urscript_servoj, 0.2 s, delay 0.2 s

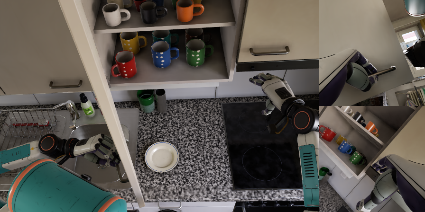R joints 75 104 -54 99 129 -45 -31, 439 -497 615, 54 19 -82, 77 28 57, 93, tips 15 -10 122, 21 103 119, 4 105 123, -13 105 119, -28 102 98. L joints 71 61 -70 141 -15 21 125, 241 -29 554, -33 -80 -50, -19 58 -79, 2, tips 16 -38 121, 22 -57 122, 4 -54 123, -13 -50 119, -26 -64 107. Torso joints 666. Camera -185 -243 1362, 62 8 -78, 2 -100 -8
servoj([1.3145, 1.8160, -0.9428, 1.7266, 2.2453, -0.7833, -0.5399]) # right
rq_move(0) # right
set_thumb([0.015, -0.010, 0.122]) # right
set_index([0.021, 0.103, 0.119]) # right
set_middle([0.004, 0.105, 0.123]) # right
set_ring([-0.013, 0.105, 0.119]) # right
set_little([-0.028, 0.102, 0.098]) # right
servoj([1.2469, 1.0659, -1.2212, 2.4623, -0.2626, 0.3581, 2.1792]) # left
rq_move(249) # left
set_thumb([0.016, -0.038, 0.121]) # left
set_index([0.022, -0.057, 0.122]) # left
set_middle([0.004, -0.054, 0.123]) # left
set_ring([-0.013, -0.050, 0.119]) # left
set_little([-0.026, -0.064, 0.107]) # left
set_torso([0.666])

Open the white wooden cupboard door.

servoj([1.3121, 1.8133, -0.9412, 1.7261, 2.2409, -0.7816, -0.5372]) # right
set_little([-0.028, 0.101, 0.098]) # right
servoj([1.1556, 1.1394, -1.1173, 2.4105, -0.1924, 0.5936, 2.1374]) # left
rq_move(255) # left
set_thumb([0.020, -0.077, 0.096]) # left
set_index([0.019, -0.031, 0.110]) # left
set_middle([0.005, -0.039, 0.115]) # left
set_ring([-0.012, -0.048, 0.118]) # left
set_little([-0.029, -0.062, 0.107]) # left
